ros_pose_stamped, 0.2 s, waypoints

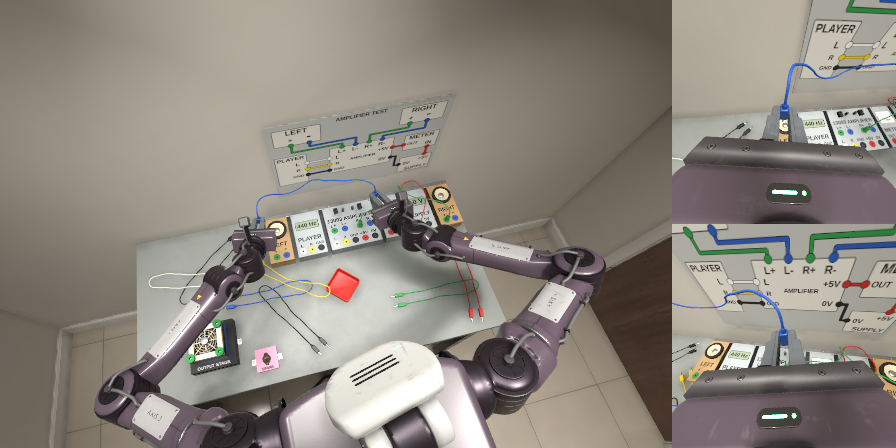R 623 -207 1091, 89 17 -42, 19 -98 0, 11. L 629 146 1086, 83 -17 -54, -20 -98 0, 11. Base. Camera 89 66 2067, 43 -12 -89, -26 -97 0
right_pose: {position: {x: 0.6231, y: -0.2069, z: 1.0915}, orientation: {x: -0.838, y: -0.078, z: -0.538, w: 0.052}}
right_gripper: {position: 0.0108}
left_pose: {position: {x: 0.6292, y: 0.1458, z: 1.0864}, orientation: {x: 0.872, y: -0.087, z: 0.480, w: 0.049}}
left_gripper: {position: 0.0108}
base: {forward: 0.0000, left: 0.0000, turn_left: 0.000}

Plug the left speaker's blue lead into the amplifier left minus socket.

right_pose: {position: {x: 0.6530, y: -0.2033, z: 1.0895}, orientation: {x: -0.838, y: -0.078, z: -0.537, w: 0.053}}
right_gripper: {position: 0.0000}
left_pose: {position: {x: 0.6723, y: 0.1409, z: 1.0725}, orientation: {x: 0.871, y: -0.087, z: 0.480, w: 0.050}}
left_gripper: {position: 0.0000}
base: {forward: -0.0002, left: -0.0001, turn_left: 0.000}
